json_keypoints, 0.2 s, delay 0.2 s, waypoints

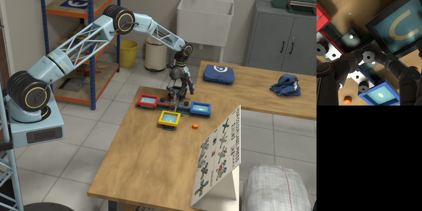R 873 237 72, -4 -1 -100, 96 28 -4, 20, tips 0 -24 175, 30 95 176, 0 19 177, -30 95 176. Base. Camera -27 -1409 1117, 37 77 -52, 92 -39 7
{"arm": {"points": [877.6, 238.2, 191.5, 854.3, 231.1, 72.3, 892.4, 242.2, 70.8], "thumb": [0.0, -23.9, 174.9], "index": [30.3, 95.0, 176.2], "middle": [0.0, 19.1, 177.0], "ring": [-30.3, 95.3, 176.1]}, "base": [0.0, 0.0, 0.000]}

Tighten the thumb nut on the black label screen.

{"arm": {"points": [877.0, 236.0, 192.2, 861.8, 243.3, 72.7, 883.9, 231.1, 71.8], "thumb": [0.0, -4.3, 167.3], "index": [30.3, 94.1, 176.7], "middle": [0.0, -8.4, 164.4], "ring": [-30.3, 95.0, 175.6]}}
